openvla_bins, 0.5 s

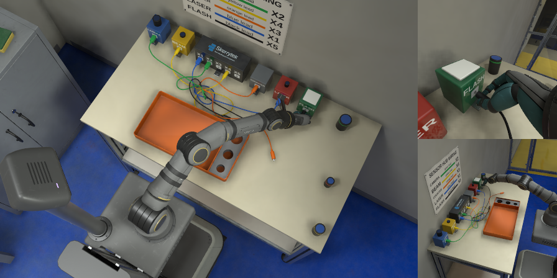R 359 -94 1698, 21 -25 95, 94 30 -13, 3, tips 15 29 104, 15 51 105, 5 38 53. Base. Camera 1619, -3 -34 -94

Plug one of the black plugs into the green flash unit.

129 122 130 128 128 128 0 128 130 127 129 125 126 128 128 128 128 128 128
